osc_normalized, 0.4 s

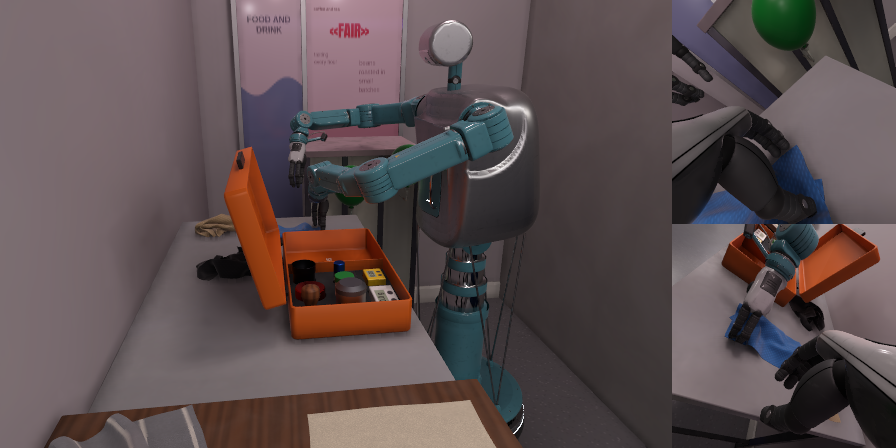R 509 -312 928, 0 0 -100, 35 94 0, 34, tips 15 22 125, 21 71 126, 4 72 125. L 452 -137 822, 0 0 -100, -7 100 0, 64, tips 16 -6 124, 21 -84 126, 4 -85 125. Base. Camera 620 1407 1340, -13 -94 -31, -99 14 0

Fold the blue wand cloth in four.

[0.000, 0.000, 0.000, 0.000, 0.000, 0.000, 0.29, 0.000, 0.000, 0.000, 0.000, 0.000, 0.000, 0.000, 0.000, 0.000, 0.000, 0.025, 0.031, 0.000, 0.000, 0.000, -0.30, -0.006, -0.021, 0.000, 0.001, 0.008, 0.004, 0.000, 0.011, 0.007, 0.000, 0.000, 0.000]
